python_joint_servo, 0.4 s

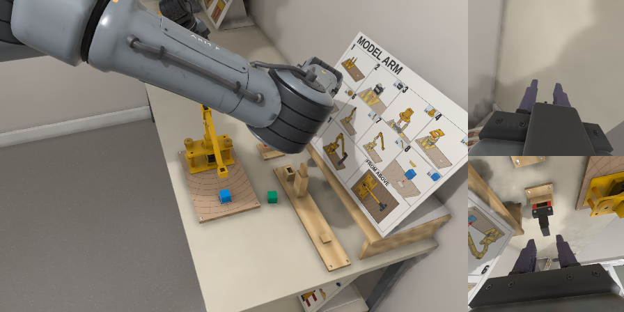R joints 61 21 -94 72 -40 7 43, 495 36 155, -1 63 -78, -100 -1 0, 41. L joints 66 79 -117 115 -13 -35 25, 389 401 160, 48 3 -88, -85 -21 -47, 34. Torso joints 595. Base. Camera 140 -680 793, 21 67 -71, 95 -30 1
right.servo_j([1.057, 0.367, -1.634, 1.259, -0.694, 0.117, 0.756])
right.gripper.move(0.041)
left.servo_j([1.147, 1.374, -2.045, 2.008, -0.226, -0.617, 0.432])
left.gripper.move(0.034)
torso.move(0.595)
base.move(0.000, 0.000, 0.000)

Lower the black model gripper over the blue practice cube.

right.servo_j([1.023, 0.296, -1.646, 1.159, -0.659, 0.133, 0.724])
